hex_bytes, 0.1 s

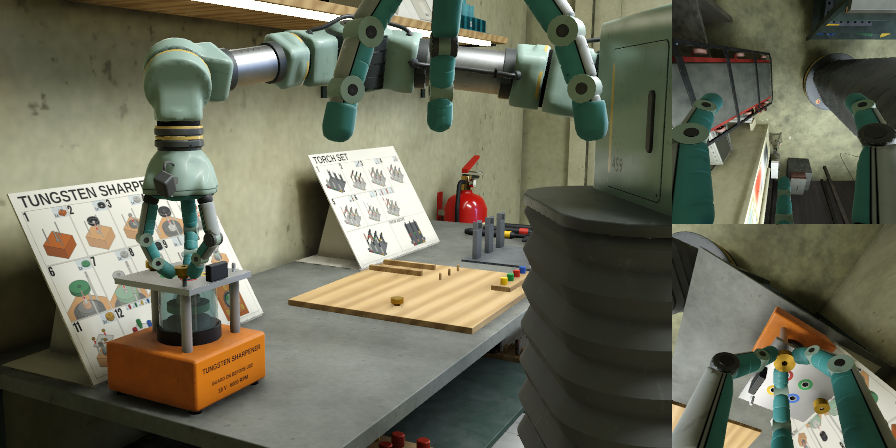R -194 209 965, 0 100 0, -87 0 50, 18, tips 0 -16 145, 13 11 145, -17 5 146. L 74 11 488, 0 100 0, 2 0 100, 142, tips 0 82 147, 71 -41 147, -71 -41 147. Base. Camera 397, 0 16 99, 100 0 0

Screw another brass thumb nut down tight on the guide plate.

8008017EA800800800FBB800800800800800800800800800800800800800800800000800800800800800800800800800800800800
